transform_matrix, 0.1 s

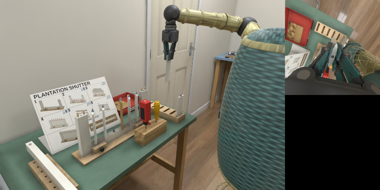R 578 -370 390, 1 0 -100, -100 3 -1, 11. Base. Camera 113 673 623, 48 -78 -39, -85 -53 0
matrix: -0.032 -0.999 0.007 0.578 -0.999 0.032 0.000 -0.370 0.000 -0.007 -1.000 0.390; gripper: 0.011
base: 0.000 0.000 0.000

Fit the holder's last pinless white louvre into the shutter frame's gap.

matrix: 0.096 -0.995 0.002 0.591 -0.995 -0.096 -0.002 -0.329 0.002 -0.002 -1.000 0.415; gripper: 0.000
